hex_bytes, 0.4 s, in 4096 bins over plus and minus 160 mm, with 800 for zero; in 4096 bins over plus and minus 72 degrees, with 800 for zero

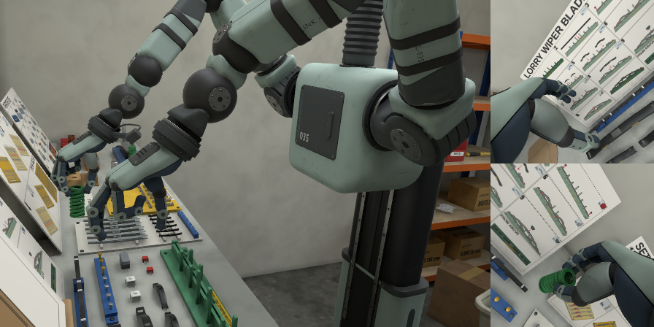R -313 292 789, -1 100 -1, -89 -1 -45, 23, tips 13 20 104, 20 55 106, 5 56 105, -8 36 48. L -133 237 516, 0 100 0, 89 0 46, 67, tips 12 1 104, 20 -79 106, 5 -78 105, -8 -34 55. Base. Camera 470, 2 26 97, 100 -8 0

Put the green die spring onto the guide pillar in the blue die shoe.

89B4DC5AE8037FC73FE60800800800800800800800800800800800800A1C7838717FF8018D42C8800800800800800800800800800800800800800800800
